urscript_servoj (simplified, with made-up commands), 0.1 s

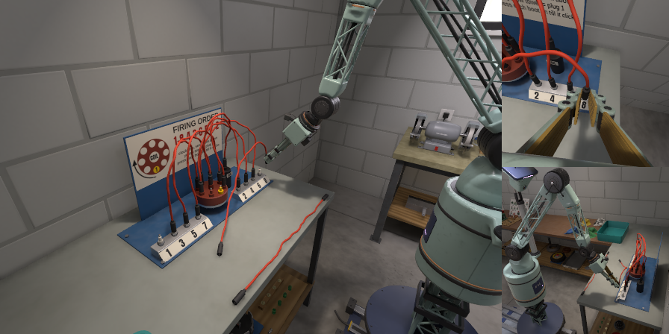R joints -11 36 133 10 -28 -3, 786 119 151, 62 4 -78, 7 -100 0, 16. Torso joints 143. Base. Camera 248 1042 661, 51 -73 -47, -81 -58 2
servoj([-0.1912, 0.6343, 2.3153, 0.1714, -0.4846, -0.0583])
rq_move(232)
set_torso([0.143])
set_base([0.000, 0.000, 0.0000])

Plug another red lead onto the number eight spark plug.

servoj([-0.2091, 0.6937, 2.3113, 0.2444, -0.6371, -0.0527])
rq_move(255)
set_base([0.000, 0.000, -0.0005])
